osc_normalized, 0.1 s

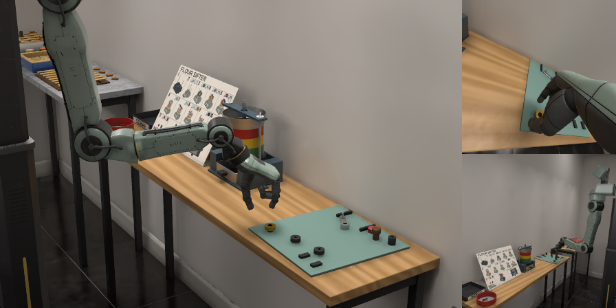R 547 -218 80, 0 1 -100, 92 -39 -1, 26, tips 20 25 149, 20 87 150, 8 53 89, -14 48 79. Base. Camera -581 -1855 966, 50 79 -35, 85 -53 0

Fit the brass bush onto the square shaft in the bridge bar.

[0.003, -0.069, -0.035, 0.000, 0.000, 0.000, 0.54, 0.000, 0.000, 0.000, 0.000, 0.000, 0.000, 0.000, 0.000, 0.000, 0.000, 0.000, 0.000, 0.000, 0.000, 0.000]
